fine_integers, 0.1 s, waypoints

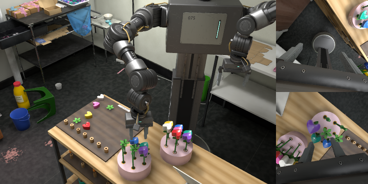R 628 -287 202, 0 -1 -100, 20 -98 1, 49. L 365 132 320, 0 0 -100, 0 -100 0, 110. Camera 1430 -232 1043, -80 -6 -60, -7 100 0
62793,-28712,20221,31165,3073,18,4914,36505,13226,32018,31385,18,-20,11000

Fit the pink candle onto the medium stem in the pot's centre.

56649,-32994,18899,31254,2944,4,4914,36487,13061,32053,31405,17,-5,11000
